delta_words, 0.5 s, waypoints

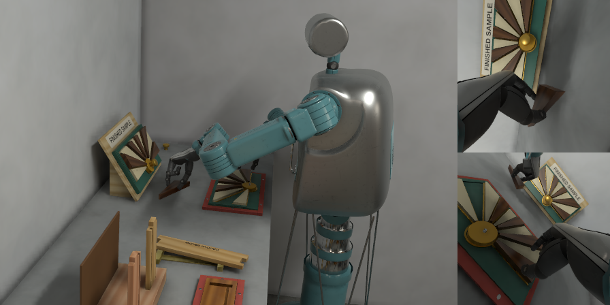R 118 705 1837, -3 100 2, -100 -3 -7, 23, tips 15 20 124, 15 74 125, 6 44 74. L -138 700 1608, -23 85 -48, 90 0 -43, 17, tips 15 -24 125, 16 -68 126, 7 -45 63. Base. Camera 1529, 2 34 94, 100 -7 0

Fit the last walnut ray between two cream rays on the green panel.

R left 72 up 39 away 46 tipaway 5 ccw 7 tipleft 26 close 1t500499500i500500500m500500500 L right 37 up 10 away 1 cw 35 close 15t501489498i501510497m500500500 B500500500
